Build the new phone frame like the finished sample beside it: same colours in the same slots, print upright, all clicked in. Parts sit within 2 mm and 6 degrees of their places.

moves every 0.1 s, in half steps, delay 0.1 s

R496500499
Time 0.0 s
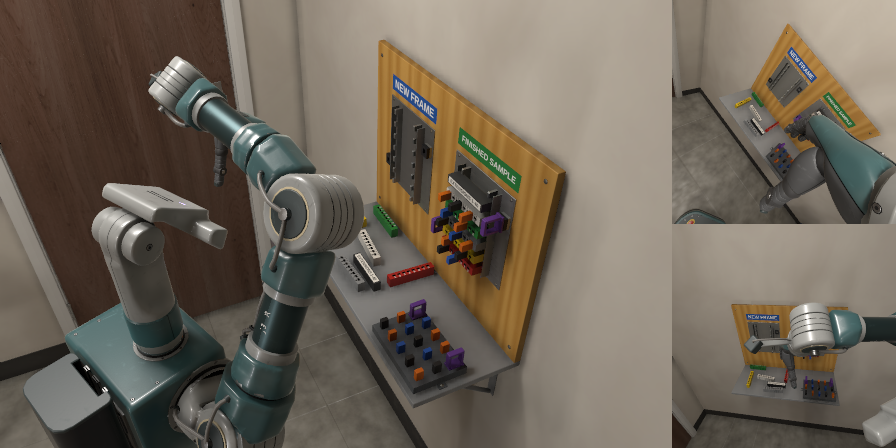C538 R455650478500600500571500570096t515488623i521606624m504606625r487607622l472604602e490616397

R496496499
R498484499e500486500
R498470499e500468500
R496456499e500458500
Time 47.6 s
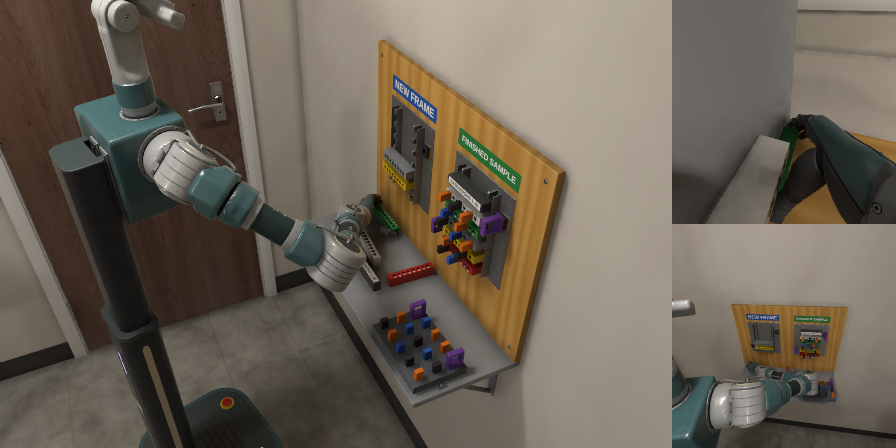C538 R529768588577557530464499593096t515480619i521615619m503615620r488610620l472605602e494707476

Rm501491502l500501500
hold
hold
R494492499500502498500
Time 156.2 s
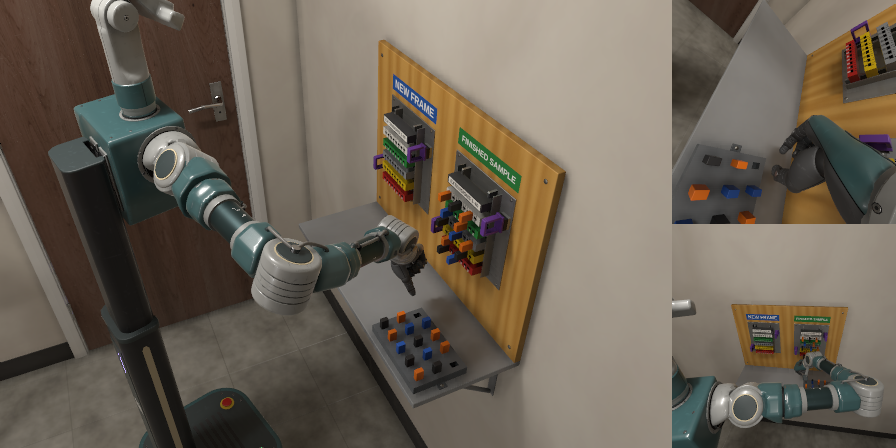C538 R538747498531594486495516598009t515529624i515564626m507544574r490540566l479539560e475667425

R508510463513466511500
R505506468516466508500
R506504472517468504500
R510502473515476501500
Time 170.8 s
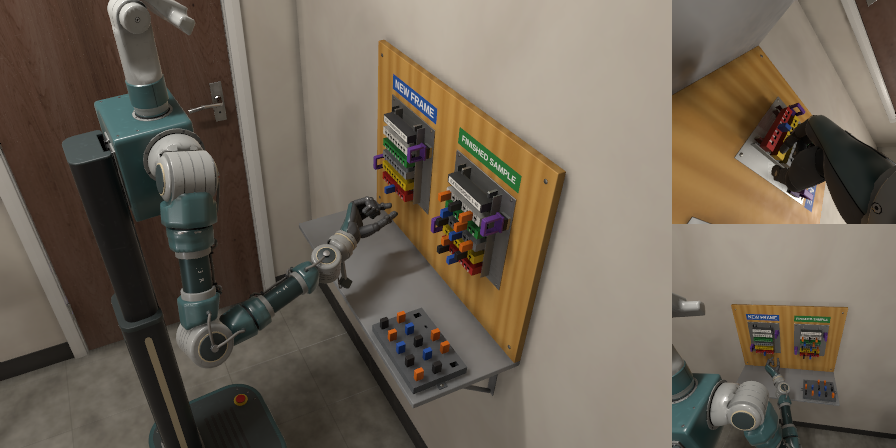C538 R529727542594475524475500597010t515529624i516565625m506543574r490540566l479539559e425742457

B513503458
B507502476
hold
hold
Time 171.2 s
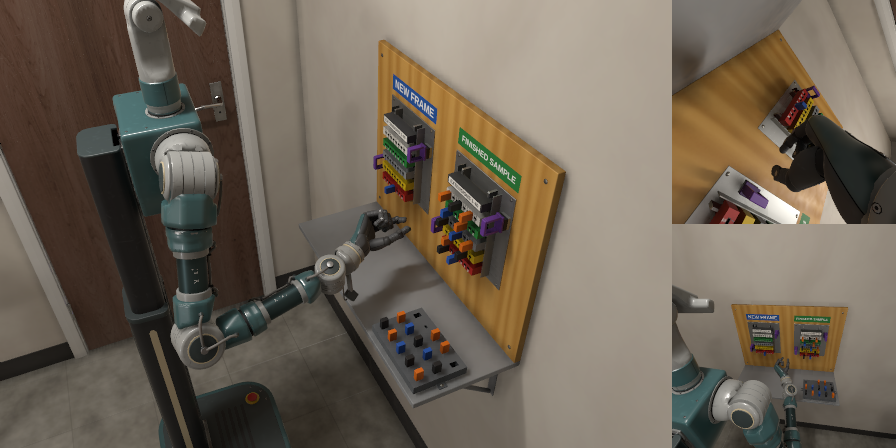C538 R535727530596476514486500599010t515529624i516565625m506543574r490540566l479539559e421741457

hold
hold
hold
hold
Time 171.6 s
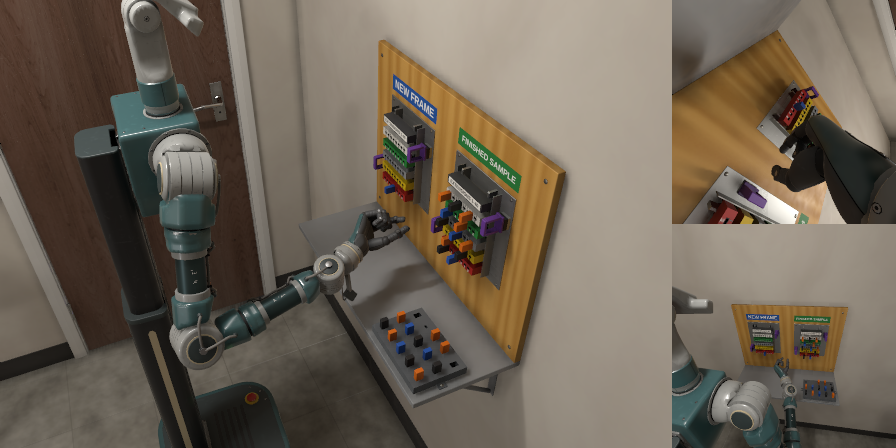C538 R534727530596475514485500599010t515529624i516565625m506543574r490540566l479539559e421742457

hold
hold
R494498499497500505500
R491498496496500509500
R487496491492500518500
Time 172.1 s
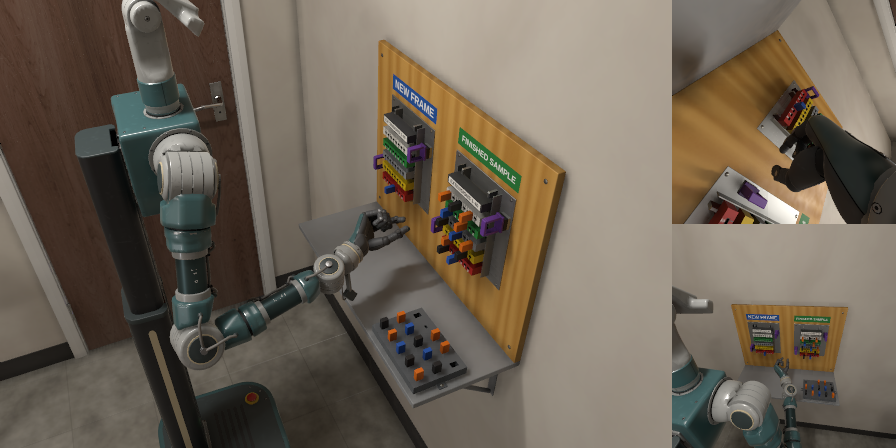C538 R534727530596477514486501599010t515529624i516565625m506543574r490540566l479539559e422741455

R485496489490500527500
R484494485487502532500e607376370
R484498483486502536500e605368397
R483500481484502537500e593368424
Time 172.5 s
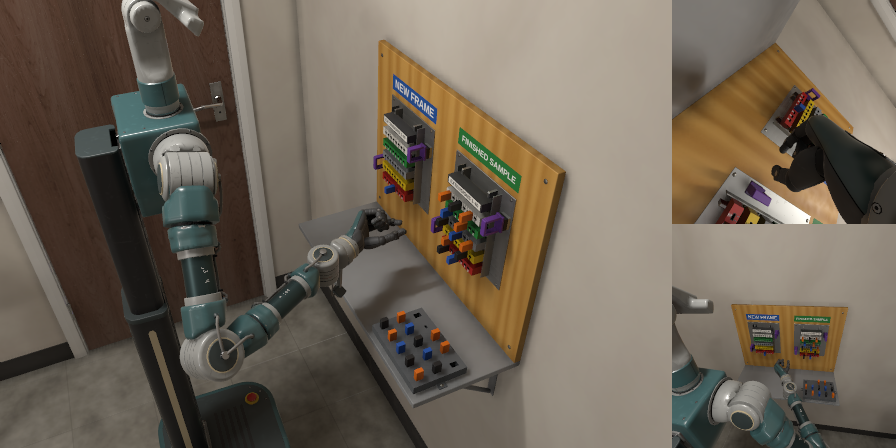C538 R532727527599495515486505599010t515529624i516565625m506543574r490540566l479539559e438723432

R484500477486502536500e577372445
R486502475486502538500e561382461
R485502473486502538500
R485504471488502538500
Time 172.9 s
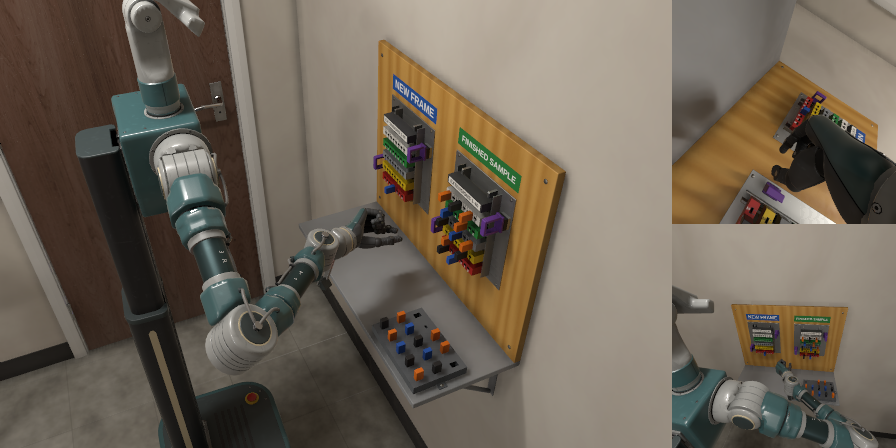C538 R529729522596523512485511598010t515529624i516565625m506543574r490540566l479539559e455697420

R486506468488502538500
R487508464489500540500
R487510462491500539500
R488514460491502539500
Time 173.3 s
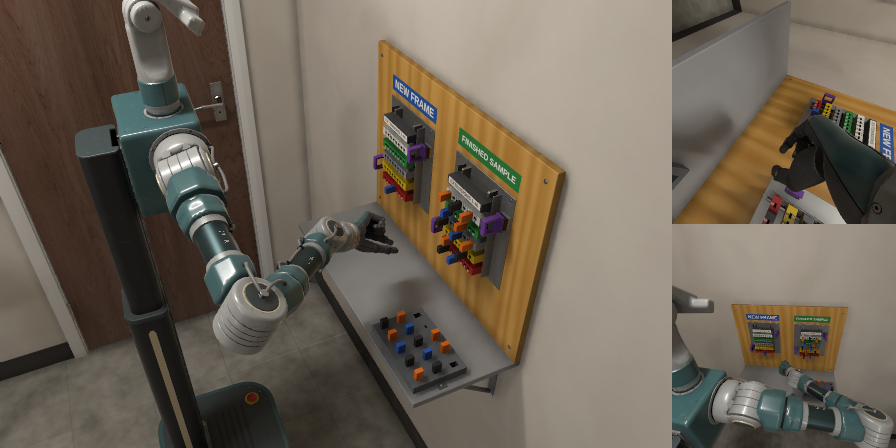C538 R526731515586550508482515597010t515529624i516565625m506543574r490540566l479539559e460678416

R490518457491502539500
R489520453493500541500
R488524449495498540500
R490530449495498540500
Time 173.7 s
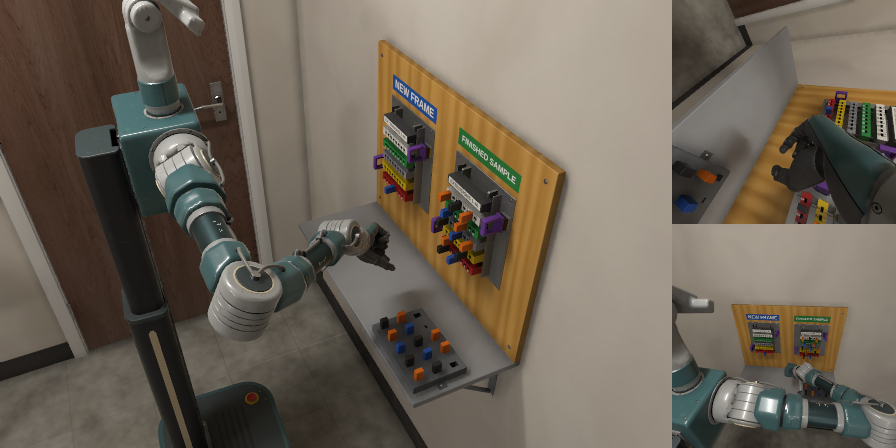C538 R524736505569573504478516596010t515529624i516565625m506543574r490540566l479539559e459669414

R492534448497496540500
R493540446499494539500
R494544448501492537500
R495542460503490530500
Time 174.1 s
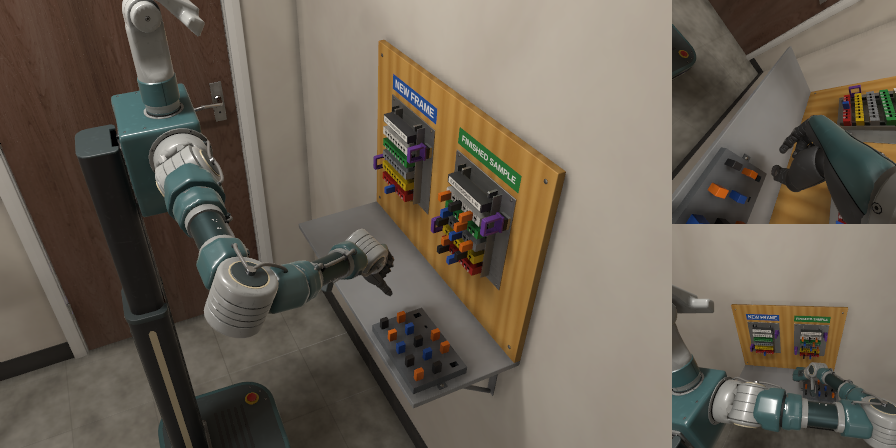C538 R522744493545589504471511595010t515529624i516565625m506543574r490540566l479539559e459667414

R497536472506490523500
R498528482504490518500
R496520493503492512500
R498510499501496506500
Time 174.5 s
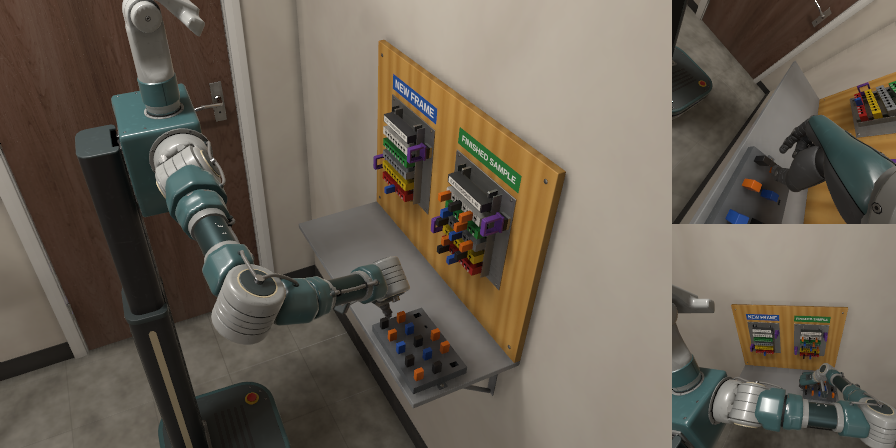C538 R521752486527596509463501593010t515529624i516565625m506543574r490540566l479539559e461673415

R498506500500498502500
hold
hold
hold
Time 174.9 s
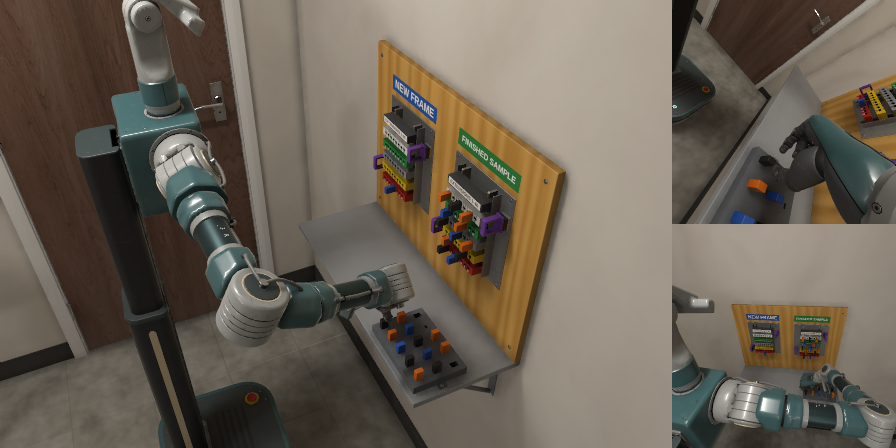C538 R521754486525596511461500592010t515529624i516565625m506543574r490540566l479539559e462675416

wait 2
R496506501
R496514499
R496520499
R498522500
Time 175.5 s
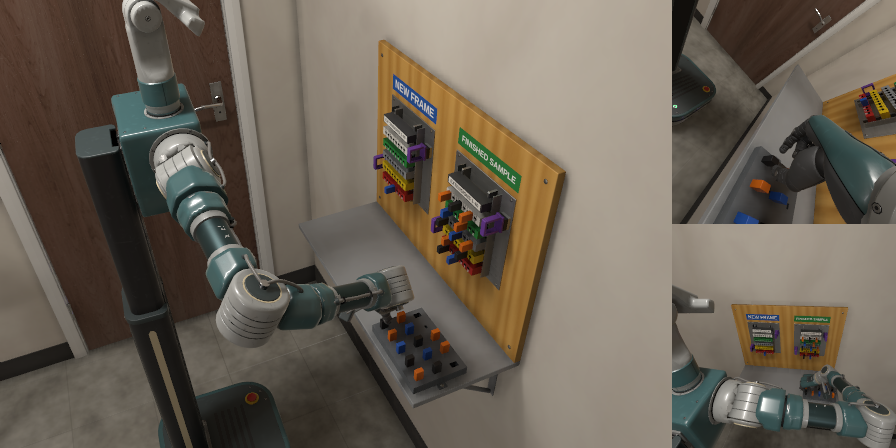C538 R521756485525596511461500592010t515529624i516565625m506543574r490540566l479539559e462676416

R498520500
R496516501
R496510501
hold
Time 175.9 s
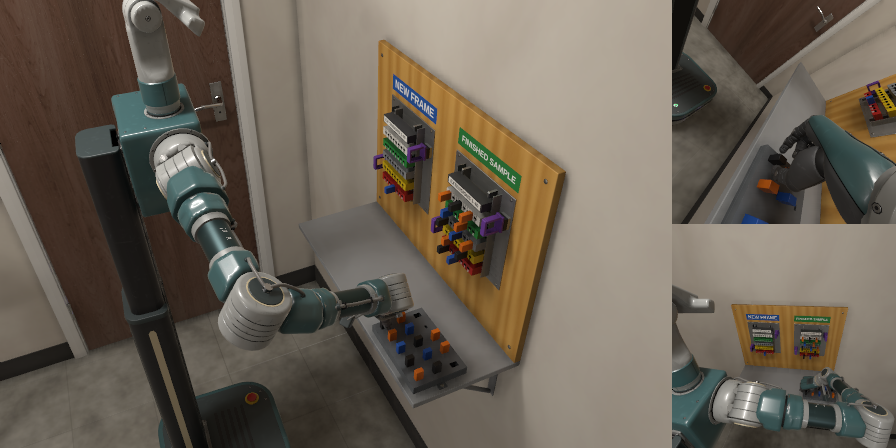C538 R521761485525596511461500592010t515529624i516565625m506543574r490540566l479539559e462678417

hold
Rt500503500i500498500
Rt500505500i500495500
Rt500505500
Rt500505500i500495500
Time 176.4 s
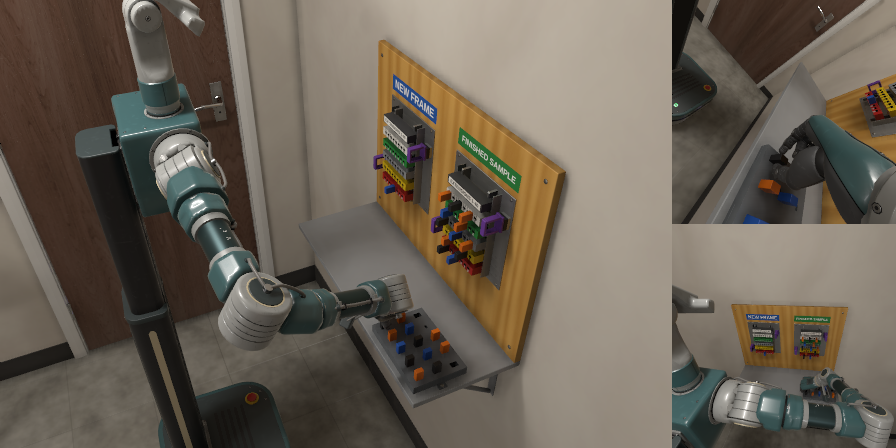C538 R521761485525596511461500592004t515533625i516561626m506543574r490540566l479539559e462678417

Rt500505500i500495500
Rt500505500i501495500
Rt500503499i500497499
Rt501509496i502491496m500500498r500500499l500500499
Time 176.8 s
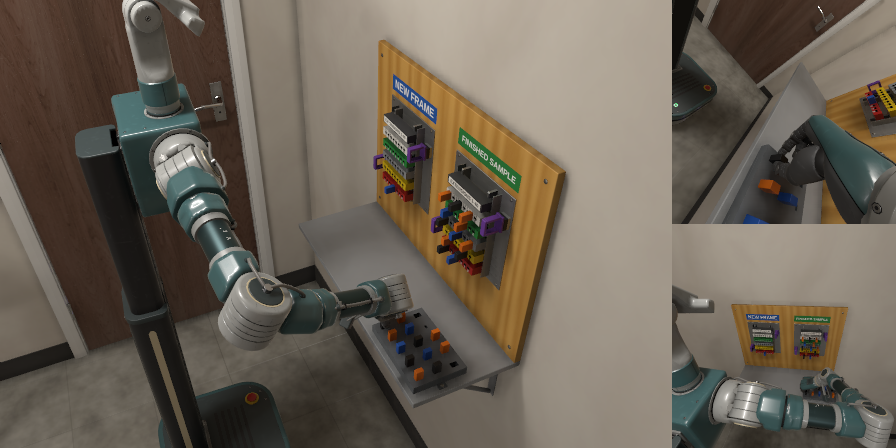C538 R521761485525596511461500592000t515536625i516559626m506543574r490540566l479539559e462678417

Rt502515494i503485494m500500497r500500497l500500497
Rt502517494i503484494m500500497l501500497
Rm500500497r500500497
Rm500500497r500500497l501501498
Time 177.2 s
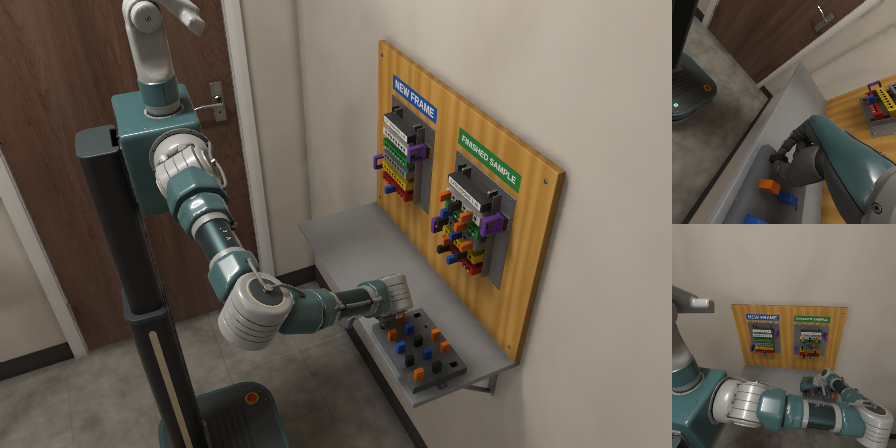C538 R521761485525596511461500592000t515537624i517558625m506544571r491540563l479539556e462678417

Rm500500497l500500498
Rm500500497r500500497l500500498
Rm500500497l500500498
R499496502m500500497r499501497l500501498
R499486502
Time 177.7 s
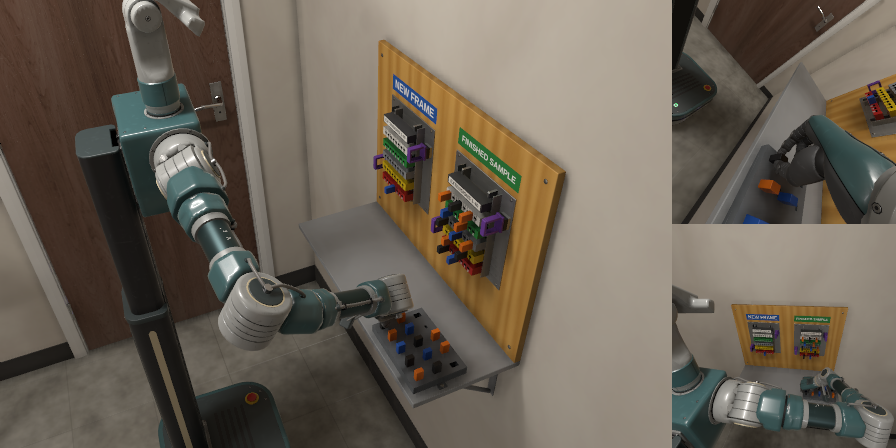C538 R521761485525596511461500592000t515537624i517558625m506544566r491540559l479540553e462678417

R497476505m500500497l500501498
R497470515498502499500m500501498r500501498
R497468532497506497500
R497468558493514489500
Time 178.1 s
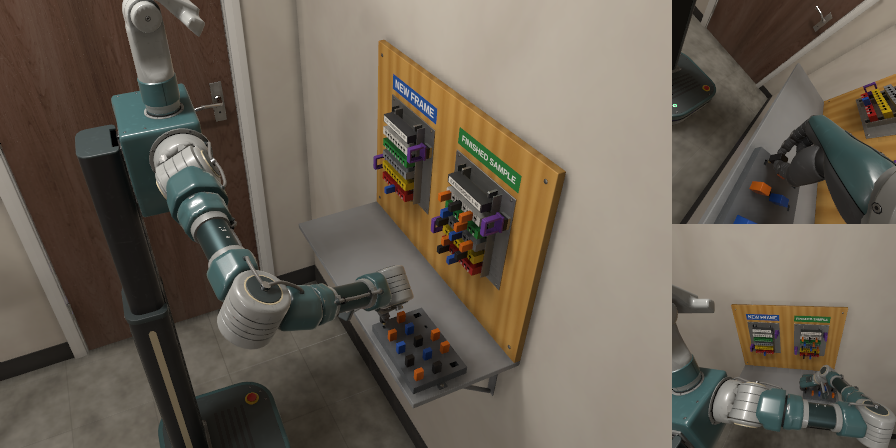C538 R521756487525596510462501592000t515537624i517558625m506544563r490541556l478541551e462677417

R495472581490520482500r500502499l500501500
R491474601492522477500
R489476608496520474500
R489478610497516470500
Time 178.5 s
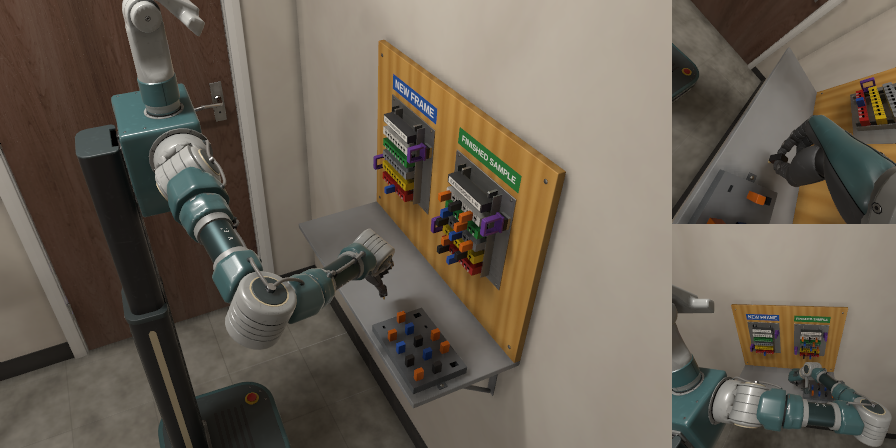C538 R521750505538592500476510596000t515537624i517558625m506545563r490543556l478542551e464679418

R492480611499514469500
R489480610502512467500
R489480608504510464500
R487480602506508464500t503515494
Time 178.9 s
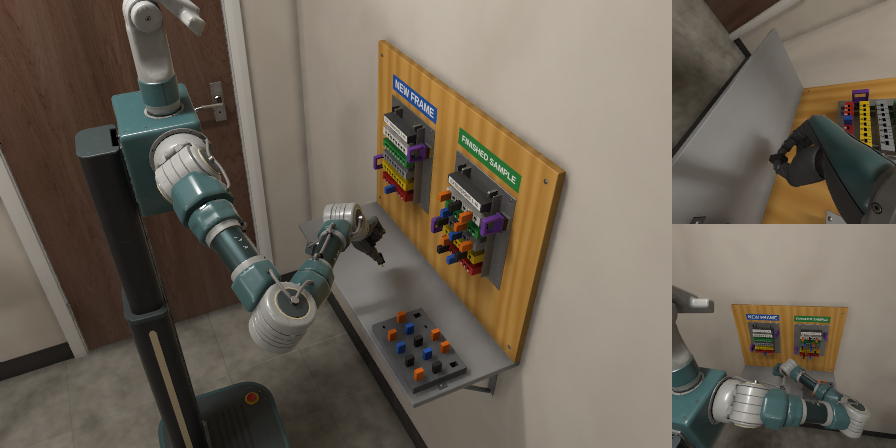C538 R519746528558581496488514598000t515537624i517558625m506545563r490543555l478542551e471695428

R490478595507506461500
R490478587507502461500
R490480578510500463500
R490480570512496462500
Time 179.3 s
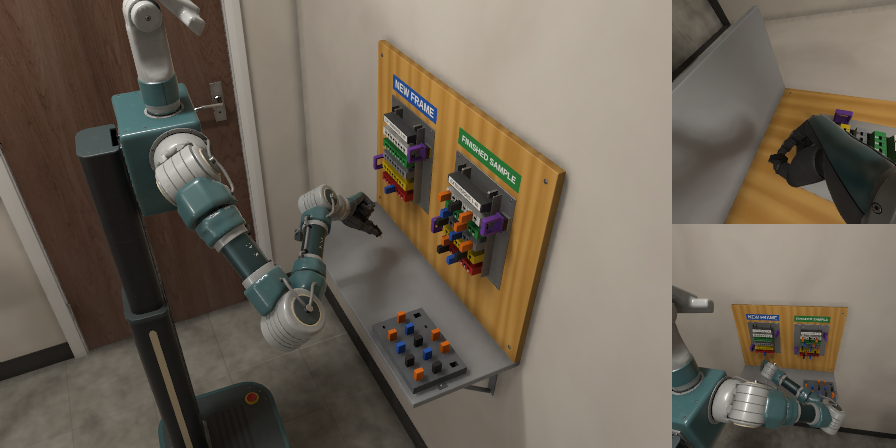C538 R518741547577564497495511599000t516537624i517558625m506545563r490543555l478542551e474713443

R490482562512494462500
R492480553510494463500
R495482548510492465500
R496484542512490464500
